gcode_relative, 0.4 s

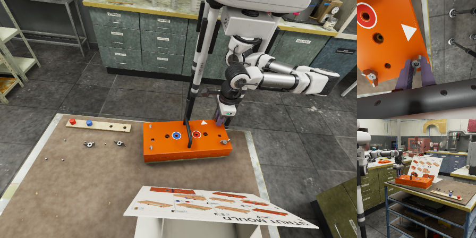R 582 -114 102, 0 0 -100, -100 -7 0, 16. Base. Camera 1061 -317 649, -65 5 -76, -4 99 10

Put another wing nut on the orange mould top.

G91 G1 X0.0 Y0.1 Z0.0 A-0.3 B-0.1 C-43.1 S1.2
